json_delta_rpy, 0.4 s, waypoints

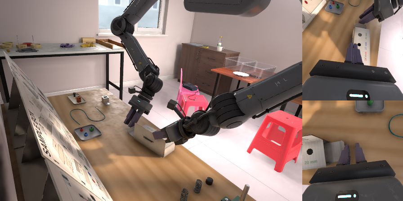R 341 -153 826, 58 -7 -81, 1 -100 9, 20. L 377 38 880, 1 -80 -61, -100 0 -2, 1. Base. Camera 861 403 1285, -70 -59 -41, -68 73 9

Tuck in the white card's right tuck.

{"right": {"position": {"x": -1.0, "y": 15.3, "z": 8.6}, "rotation": {"roll": -0.8, "pitch": 0.2, "yaw": 0.0}}, "left": {"position": {"x": -0.4, "y": 0.2, "z": -0.9}, "rotation": {"roll": 0.1, "pitch": 0.0, "yaw": 0.0}, "grip": 0.00}, "base": {"forward": 0.1, "left": 0.0, "turn_left": 0.0}}
